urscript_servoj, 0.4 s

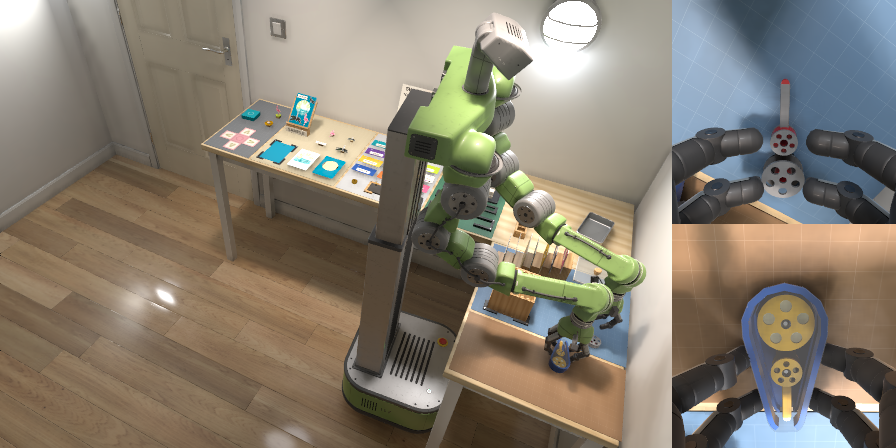R joints -2 -21 69 47 141 117 -34, 479 -185 30, 0 0 -100, -100 5 0, 43, tips 18 -28 145, 18 31 146, -18 23 146, -18 -21 146. L joints -28 26 29 37 37 -114 -87, 557 -60 44, 0 0 -100, 89 45 0, 27, tips 18 21 131, 18 -21 131, -18 -21 131, -18 21 131. Torso joints 745. Base. Camera 115 -1233 1301, -25 69 -68, 93 37 3
servoj([-0.0347, -0.3622, 1.1985, 0.8259, 2.4577, 2.0378, -0.5967]) # right
rq_move(168) # right
set_thumb([0.018, -0.028, 0.145]) # right
set_index([0.018, 0.031, 0.146]) # right
set_middle([-0.018, 0.023, 0.146]) # right
set_ring([-0.018, -0.021, 0.146]) # right
servoj([-0.4959, 0.4599, 0.5148, 0.6447, 0.6530, -1.9843, -1.5245]) # left
rq_move(201) # left
set_thumb([0.018, 0.021, 0.131]) # left
set_index([0.018, -0.021, 0.131]) # left
set_middle([-0.018, -0.021, 0.131]) # left
set_ring([-0.018, 0.021, 0.131]) # left
set_torso([0.745])
set_base([0.000, 0.000, 0.0000])

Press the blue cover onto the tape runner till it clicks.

servoj([-0.0321, -0.3383, 1.1480, 0.8185, 2.4857, 1.9871, -0.5718]) # right
rq_move(198) # right
set_thumb([0.018, 0.004, 0.131]) # right
set_index([0.018, -0.015, 0.124]) # right
set_middle([-0.018, -0.021, 0.121]) # right
set_ring([-0.018, 0.020, 0.125]) # right
servoj([-0.4952, 0.4684, 0.5076, 0.6389, 0.6509, -1.9795, -1.5278]) # left
rq_move(202) # left
set_base([0.000, 0.000, 0.0001])
